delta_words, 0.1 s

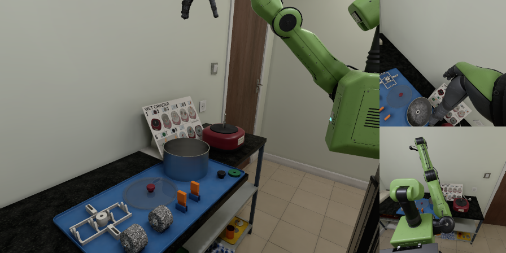R 31 -110 882, 0 100 0, -92 0 38, 96, tips 15 -12 123, 21 106 124, 4 106 125, -13 107 122. Base. Camera 569, 1 33 95, 100 -3 0

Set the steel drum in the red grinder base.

R left 1 down 1 near 4 tipaway 0 B500500550
